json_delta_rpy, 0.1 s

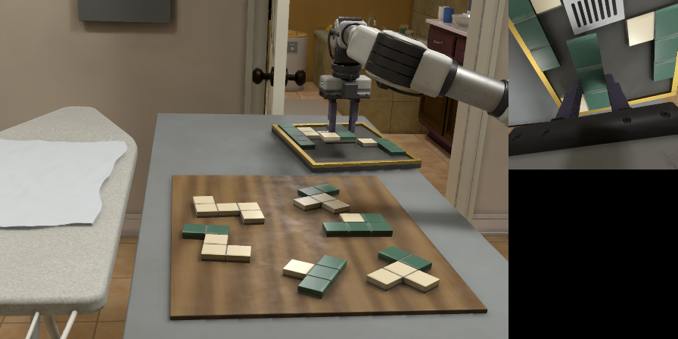R 519 -447 78, -1 0 -100, -100 5 1, 38. Base. Camera 1121 1035 495, -24 -92 -32, -97 24 4

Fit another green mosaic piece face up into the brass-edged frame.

{"arm": {"position": {"x": -16.2, "y": -15.5, "z": -0.5}, "rotation": {"roll": 0.1, "pitch": 0.0, "yaw": 0.4}, "grip": 0.23}}
